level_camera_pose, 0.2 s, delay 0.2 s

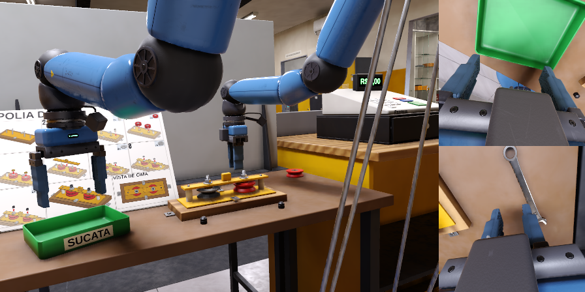R 43 178 991, -1 100 -1, -30 1 95, 32. L -278 143 584, 0 100 0, 68 0 73, 94. Base. Camera 245, -1 12 99, 100 5 0
R511544498499600499470501595032 L430536396500600500568500573094 B500500500

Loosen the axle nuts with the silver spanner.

R513548508499600499449500586032
